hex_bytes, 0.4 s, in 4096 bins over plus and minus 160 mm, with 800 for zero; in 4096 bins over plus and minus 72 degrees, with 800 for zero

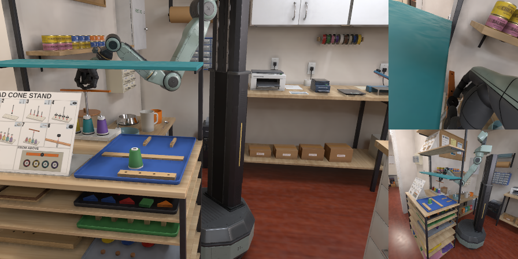R -526 250 1411, -11 96 -25, -90 1 43, 11, tips 21 35 129, 24 76 130, 8 54 76, -14 52 67. Base. Camera 1327, 0 31 95, 100 0 0

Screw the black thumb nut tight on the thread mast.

8007F98008108017BFE4A7F67CA80F7FD83B8098008008008007F880C800800800
